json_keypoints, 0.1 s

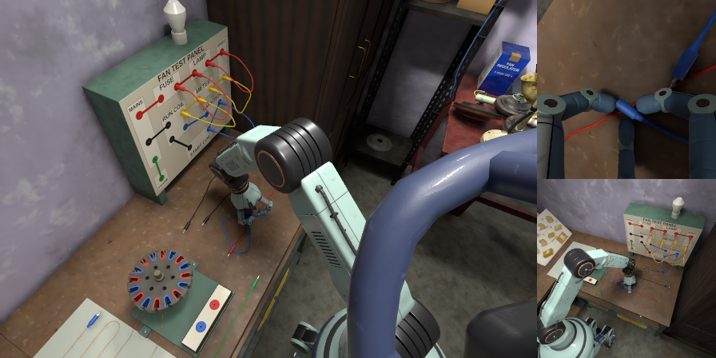R 389 -246 4, -33 -14 -94, 86 37 -35, 26, tips 0 -21 133, 18 10 132, -18 10 132. Base. Camera 140 236 852, 26 -58 -77, -88 -46 5
{"arm": {"points": [428.2, -229.9, 116.3, 369.4, -254.6, 12.1, 408.6, -237.7, -4.0], "thumb": [0.0, -21.2, 133.2], "index": [18.0, 10.1, 132.3], "middle": [-17.9, 10.1, 132.2]}, "base": [0.0, 0.0, 0.000]}

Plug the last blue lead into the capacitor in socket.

{"arm": {"points": [428.2, -229.9, 114.3, 369.2, -254.7, 10.2, 408.7, -237.6, -6.1], "thumb": [0.0, -21.2, 132.1], "index": [18.2, 10.8, 132.8], "middle": [-18.2, 10.7, 132.8]}, "base": [-0.2, 0.0, 0.000]}
